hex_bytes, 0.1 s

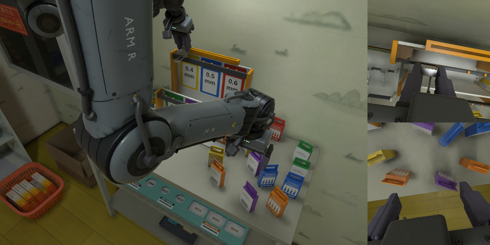R 179 562 494, 7 99 12, 85 0 -52, 94. L -2 405 922, 20 93 32, 85 0 -53, 25. Base. Camera 753, -1 65 76, 100 1 0

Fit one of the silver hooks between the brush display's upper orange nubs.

80080080080080080000080F801835800800800C9B800800800
